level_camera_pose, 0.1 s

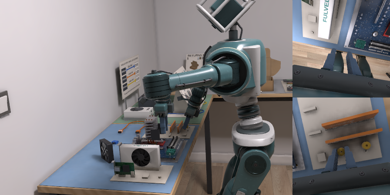R 166 605 1877, -38 92 11, 27 0 96, 19. L 41 479 1464, 0 100 0, 27 0 96, 28. Base. Camera 638, -2 22 97, 100 8 0
R542651719462592511527500596019 L510620616500600500527500596028 B500500500

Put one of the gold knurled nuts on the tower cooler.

R539648712462592511527500596016
